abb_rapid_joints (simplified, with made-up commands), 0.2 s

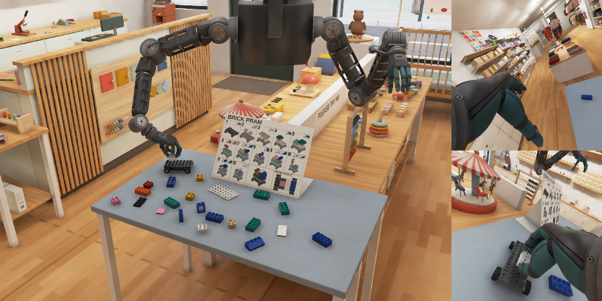R joints -6 77 -42 80 132 -65 -119, 233 -466 81, -19 14 -97, 3 99 14, 26, tips 15 26 124, 23 67 125, 6 67 125, -10 42 56. L joints 2 26 36 134 44 -90 -4, 449 437 466, 34 -1 -94, -94 0 -34, 96, tips 15 12 123, 21 -106 124, 4 -106 125, -13 -107 122. Torso joints 522. Base. Camera 2052 -46 959, -90 -8 -42, -8 100 -2
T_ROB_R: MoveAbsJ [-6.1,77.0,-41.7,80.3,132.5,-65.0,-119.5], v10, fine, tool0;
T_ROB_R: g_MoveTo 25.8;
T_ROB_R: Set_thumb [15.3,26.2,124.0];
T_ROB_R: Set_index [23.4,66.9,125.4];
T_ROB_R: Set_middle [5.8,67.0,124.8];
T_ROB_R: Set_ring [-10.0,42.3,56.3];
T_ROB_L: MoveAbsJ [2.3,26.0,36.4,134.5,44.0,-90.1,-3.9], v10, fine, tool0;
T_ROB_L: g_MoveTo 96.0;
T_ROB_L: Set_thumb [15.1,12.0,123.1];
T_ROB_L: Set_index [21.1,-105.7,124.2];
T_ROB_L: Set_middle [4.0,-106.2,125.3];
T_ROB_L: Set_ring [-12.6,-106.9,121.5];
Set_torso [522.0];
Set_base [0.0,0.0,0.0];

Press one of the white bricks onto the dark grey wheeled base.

T_ROB_R: MoveAbsJ [-5.8,75.9,-41.8,78.5,131.8,-66.3,-120.4], v40, fine, tool0;
T_ROB_R: g_MoveTo 10.8;
T_ROB_R: Set_thumb [18.3,52.6,114.4];
T_ROB_R: Set_index [21.7,52.3,121.2];
T_ROB_R: Set_middle [5.4,53.5,119.8];
T_ROB_R: Set_ring [-9.9,41.5,56.9];
T_ROB_L: MoveAbsJ [2.3,26.0,36.4,134.5,43.9,-90.1,-3.9], v10, fine, tool0;
Set_base [-0.1,0.0,0.0];
